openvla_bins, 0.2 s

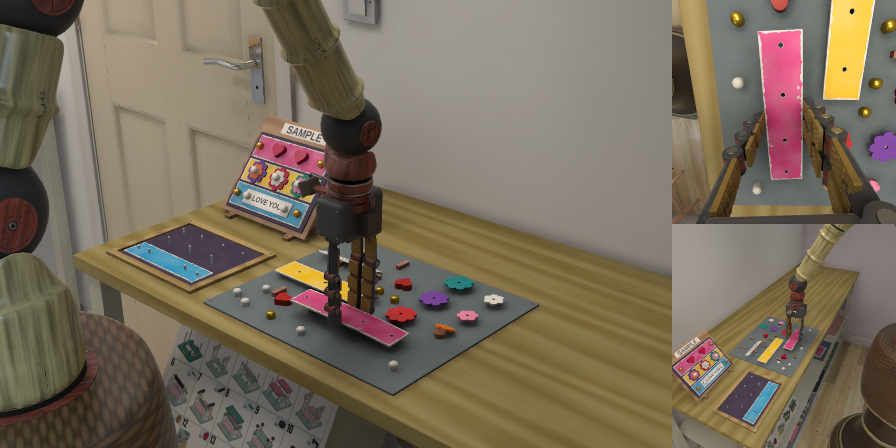R 18 119 1453, -1 91 42, 66 -31 68, 46. Base. Camera 716, -3 -92 -39

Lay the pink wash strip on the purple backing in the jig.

114 106 137 128 128 128 86 128 128 128
